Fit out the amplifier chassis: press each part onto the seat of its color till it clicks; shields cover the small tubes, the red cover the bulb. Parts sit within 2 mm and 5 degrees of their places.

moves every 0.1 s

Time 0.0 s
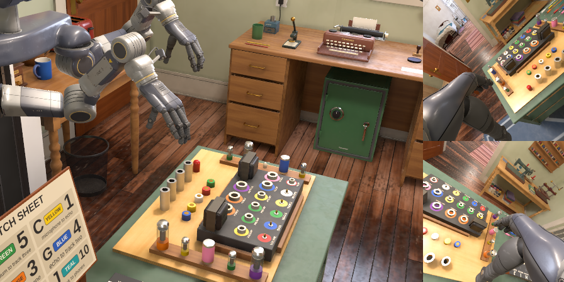C527 R479657564500600500586500450096t515488623i521606624m504606625r487607622l472604602e413660607 L482646666500600500414500550096t515512623i521394624m504394625r488393622l472396602e439642737

R502501501 L502501501
hold
Li501500500r500511501l500502501
Li502500500m501500500r500542494l502524507
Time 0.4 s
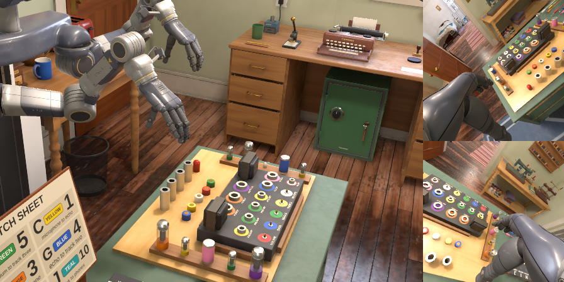C527 R479657564500600500587500450096t515488623i521606624m504606625r487607622l472604602e413660607 L482646666500600500413500550096t515512623i522394624m504394625r488401622l472398603e438642738

Li502500500m502500500r502563467l506554496
L502502500r503551448l507561468
Lr502523457l505538455
R502501501 Ll501510466
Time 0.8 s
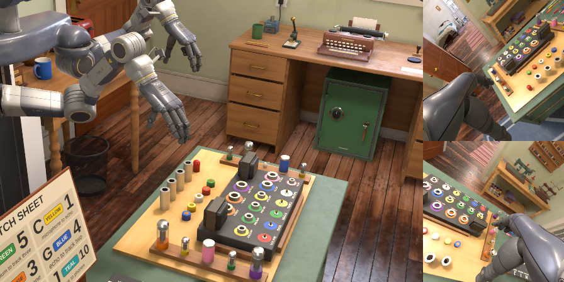C527 R479657564500600500586500450096t515488623i521606624m504606625r487607622l472604602e413660607 L482646666500600500414500550096t515512623i523394624m506394625r490461572l479462570e438642738

Ll500499484
Lr500500498
Lr500499496l501500496
Ri501500500r500489501l500498501 Lr500500498
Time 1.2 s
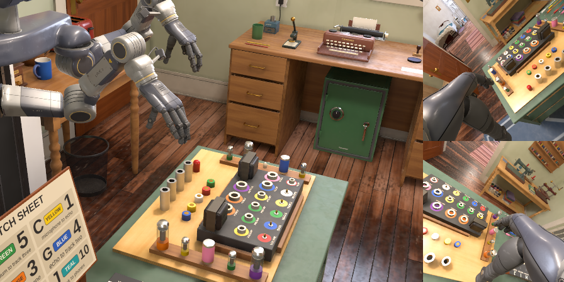C527 R479657564500600500586500450096t515488623i521606624m504606625r487606622l472604602e413660607 L482646666500600500414500550096t515512623i523394624m506394625r490460568l479461560e439642738

Ri502500500m501500500r500458494l502476507 Lr500500498
Ri502500500m502500500r502437467l506446496 Lr500500499
Rm502500500r503450448l507439468
Rr502477457l505462455
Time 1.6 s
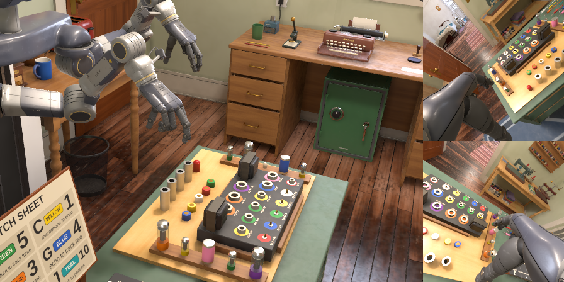C527 R479657564500600500586500450096t515488623i523606624m506606625r490540581l478541586e413660607 L482646666500600500414500550096t515512623i523394624m506394625r490460567l479461559e439642738

Rl501489465
Rl500500486
Rr500500498l500501494
R502499500r500500498 L502499501
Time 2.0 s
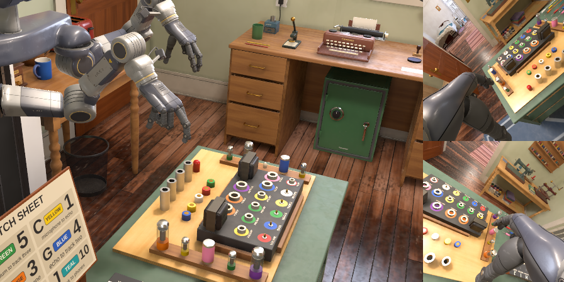C527 R479657564500600500586500450096t515488623i523606624m506606625r490539570l478538562e413660607 L482646666500600500414500550096t515512623i523394624m506394625r490460567l479461559e439642738

R502495500r500500498e500494500 L502495501e499493500
R502489500r500500498e500488501 L501490500e499486500
R501484501e500484500 L501484500e500482500
R501480501r500500498e500480500 L502480501e500478499
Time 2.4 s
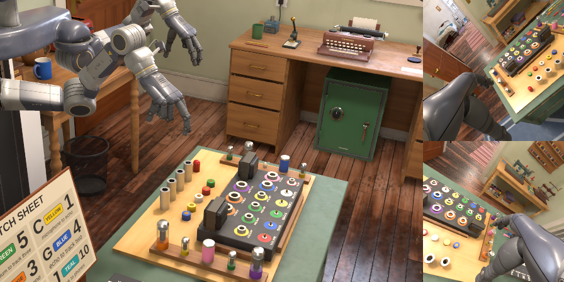C527 R479650564500600500586500450096t515488623i523606624m506606625r490539568l478539560e413655607 L482640666500600500414500550096t515512623i523394624m506394625r490460567l479461559e439637737

R502478500r500501499e500478499 L502478501e500477499
R502479500r500501499e500479499 L502479500e500477499
R502482500e500481500 L502482500e500480500
R502483501e500482501 L502483500e500481500
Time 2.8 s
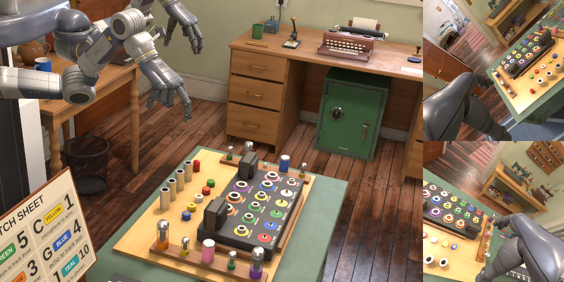C527 R479641564500600500586500450096t515488623i523606624m506606625r490540566l478539560e413646606 L482630666500600500414500550096t515512623i523394624m506394625r490460567l479461559e439628737

R502483501e500483501 L502484500e500481500
R502482501e500482500 L502483501e499480500
R502484500e500483501 L502484501e499481501
R502484500e500482501 L502483500e499480501
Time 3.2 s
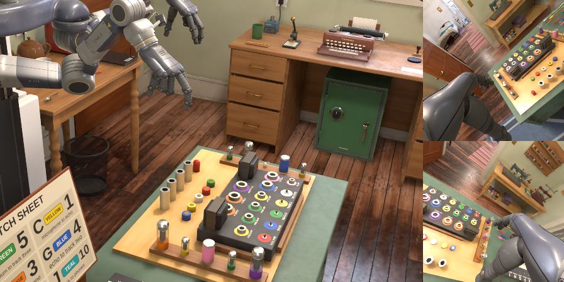C527 R479633564500600500586500450096t515488623i523606624m506606625r490540566l478539560e413637606 L482622666500600500414500550096t515512623i523394624m506394625r490460567l479461559e439620737

R502482500e500481501 L502482500e500479500
R502481501e500481500 L501482501e500479500
R502480501e500480500 L501480501e499478500
R502483500e500482501 L502482501e499480500
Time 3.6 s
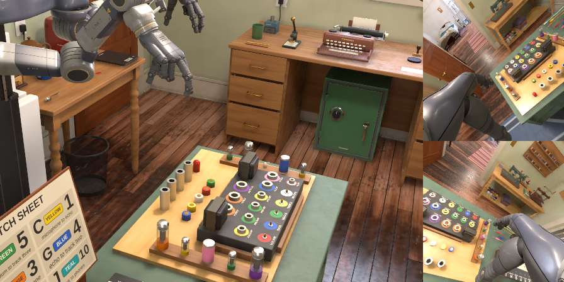C527 R479625564500600500586500450096t515488623i523606624m506606625r490540566l478539560e413629606 L482614666500600500414500550096t515512623i523394624m506394625r490460567l479461559e439611737

R502486500e500484501 L502486500e499483501
R502483501e500483500 L502484500e500481500
R502481501e500481500 L502482501e500479500
R502482500e500481501 L502482501e499479501
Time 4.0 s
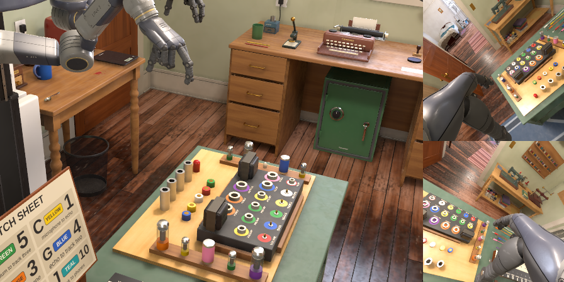C527 R479615564500600500586500450096t515488623i523606624m506606625r490540566l478539560e413620606 L482605666500600500414500550096t515512623i523394624m506394625r490460567l479461559e439603737

R502486500e499484502 L502486500e498481501
R502491501e499489502 L502491500e499486501
hold
hold
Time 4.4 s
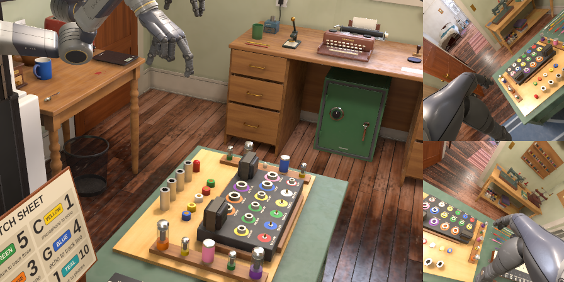C527 R479612564500600500586500450096t515488623i523606624m506606625r490540566l478539560e413615607 L482601666500600500414500550096t515512623i523394624m506394625r490460567l479461559e439597738

hold
R502499500
hold
hold
R502502499
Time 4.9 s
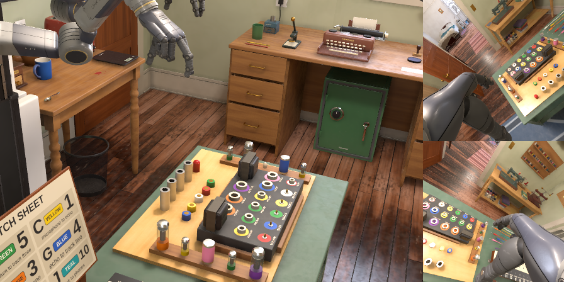C527 R479612564500600500586500450096t515488623i523606624m506606625r490540566l478539560e413615607 L482601666500600500414500550096t515512623i523394624m506394625r490460567l479461559e439598737

R501505496500501500500
R500509491499502500500e500511495
R498513486499503500500e500516491
R495518482499505500500e499522488
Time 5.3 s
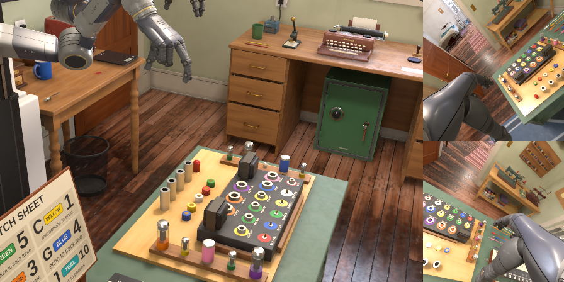C527 R478615560500600499585499447096t515488623i523606624m506606625r490540566l478539560e413619605 L482601666500600500414500550096t515512623i523394624m506394625r490460567l479461559e439597737

R493521478498505499500e498527485
R491525476498505499500e496531482
R488527474498505499500e493534480
R485529473497505499500e490537478
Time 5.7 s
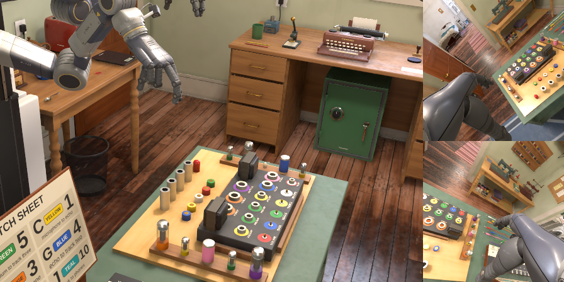C527 R473626549502600496580496441096t515488623i523606624m506606625r490540566l478539560e411633597 L482601666500600500414500550096t515512623i523394624m506394625r490460567l479461559e439597738

R482532474496505500500e486540477 L502501501
R479533477497504500500e481541476
R476534480497503500500e476541476
R474535484497501500500e471541478
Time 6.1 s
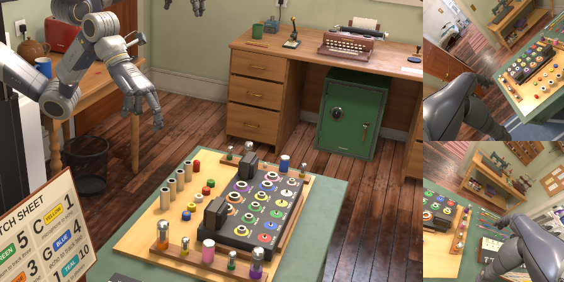C527 R463640538502600490576492436096t515488623i523606624m506606625r490540566l478539560e403651587 L482601666500600500414500550096t515512623i523394624m506394625r490460567l479461559e439598737

R472535489498500500500e467539480
R471534494498499501500e464536482
R470534499499498502500e461533485
R470533504501497502500e459530489
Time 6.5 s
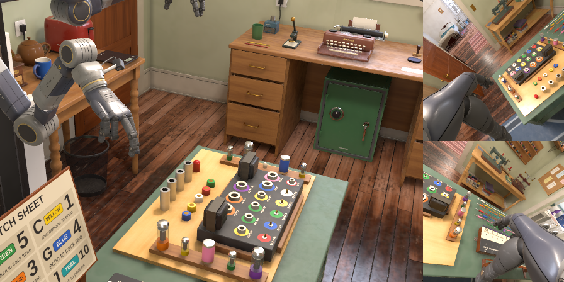C527 R449655535502599487578491438096t515488623i523606624m506606625r490540566l478539560e387667579 L482601666500600500414500550096t515512623i523394624m506394625r490460567l479461559e439598738

R470531509502496501500e459526493
R471528513503495501500e459523497
R473525516503495502500e462518500
R475522517504495502500e464515502
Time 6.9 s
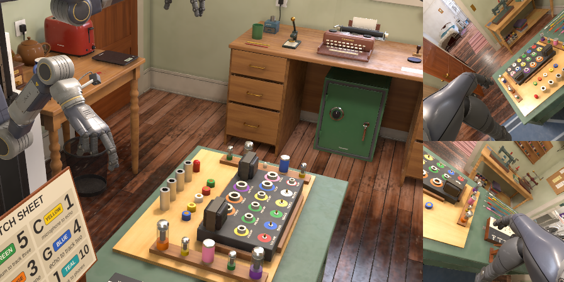C527 R435667541501600491582494443096t515488623i523606624m506606625r490540566l478539560e369677578 L482601666500600500414500550096t515512623i523394624m506394625r490460567l479461559e439598738

R477519518505496501500e468512503
R480516517504496501500e472509505
R484512515504496501500e476506505
R488509513504497501500e481504505
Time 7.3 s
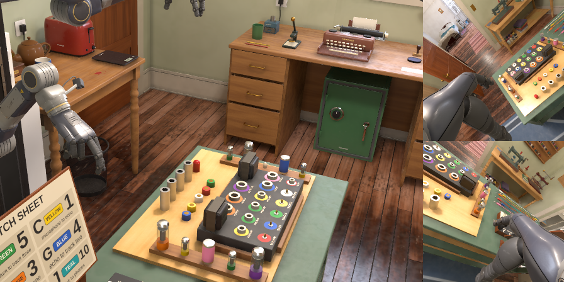C527 R425674549501600497586498448096t515488623i523606624m506606625r490540566l478539560e356682580 L482601666500600500414500550096t515512623i523394624m506394625r490460567l479461559e439598737

R492506510e487503504
R496504507501499501500
hold
hold
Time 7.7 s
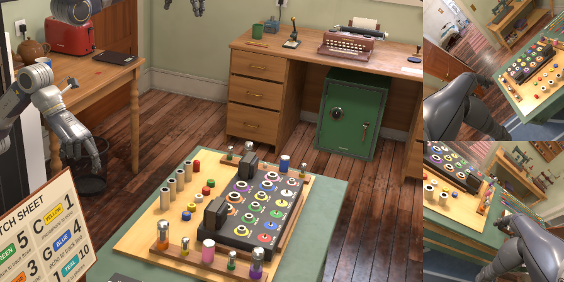C527 R422676552500600500586500450096t515488623i523606624m506606625r490540566l478539560e353682581 L482601666500600500414500550096t515512623i523394624m506394625r490460567l479461559e439598737

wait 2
R502501500
R503502500
hold
R502501501
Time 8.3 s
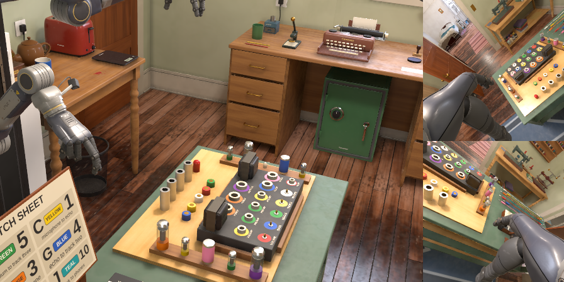C527 R423676551500600500586500450096t515488623i523606624m506606625r490540566l478539560e353682581 L482601666500600500414500550096t515512623i523394624m506394625r490460567l479461559e439598737

hold
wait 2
L503502499
L504502497499502499500e504505498
L506502494498503497500e509510494
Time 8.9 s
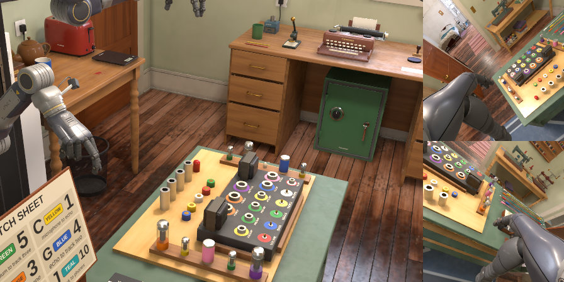C527 R423676552500600500586500450096t515488623i523606624m506606625r490540566l478539560e353682581 L483601665502600499414502552096t515512623i523394624m506394625r490460567l479461559e440599737

L507502490497504496500e512514492
L508503487497505495500e514517490
L509504485496506495500e517523487
L510505482495506494500e519528482
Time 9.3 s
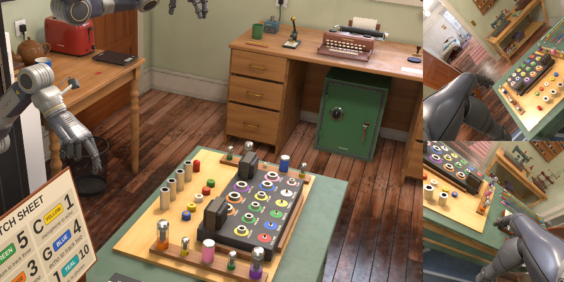C527 R423676552500600500586500450096t515488623i523606624m506606625r490540566l478539560e353682581 L486602658509599493419511558096t515512623i523394624m506394625r490460567l479461559e446607732

L510506479494506493500e520532477
L510507478493506493500e519536473
L510509477492505494500e517539468
L510512475492504495500e515541463
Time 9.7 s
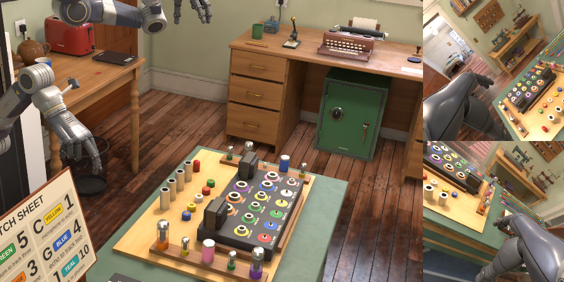C527 R423676552500600500586500450096t515488623i523606624m506606625r490540566l478539560e353682581 L490605647518597481426526562096t515512623i523394624m506394625r490460567l479461559e454624720

L509514475492503495500e510542460
L508518475492502496500e505543457
L507523476492501498500e498544456
L506528477493500500500e492543454
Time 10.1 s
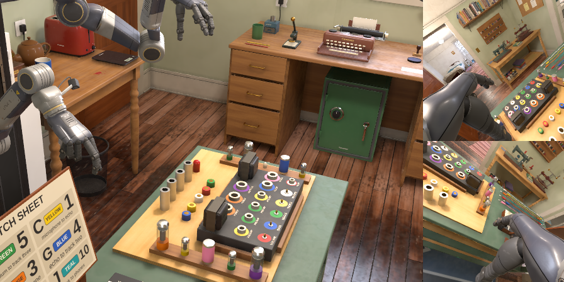C527 R423676551500600500586500450096t515488623i523606624m506606625r490540566l478539560e353682581 L492613635521593469429537560096t515512623i523394624m506394625r490460567l479461559e456644702

L503532479495498502500e486541454
L500537481497497503500e479539456
L497541484499496504500e473537460
L494544487501496505500e468533465
